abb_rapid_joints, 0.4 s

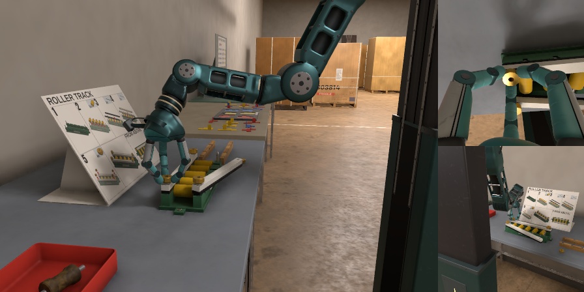R joints -6 18 82 27 -72 135, 526 95 79, -1 0 -100, -65 -76 1, 21, tips 0 -19 152, 16 9 151, -17 10 152. Torso joints 826. Base. Camera 346 901 349, 7 -97 -23, -100 -7 0
MoveAbsJ [-6.0,18.1,82.3,27.4,-71.6,135.0], vmax, fine, tool0;
g_MoveTo 21.1;
Set_thumb [0.0,-18.7,151.6];
Set_index [16.1,9.3,151.1];
Set_middle [-16.7,9.6,151.6];
Set_torso [826.3];
Set_base [0.0,0.0,0.0];

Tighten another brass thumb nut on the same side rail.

MoveAbsJ [-9.7,15.3,86.6,10.7,-63.3,163.8], vmax, fine, tool0;
g_MoveTo 6.2;
Set_thumb [0.0,-6.9,146.0];
Set_index [3.2,2.4,144.2];
Set_middle [-2.5,0.5,143.6];
Set_base [-0.1,0.0,0.0];
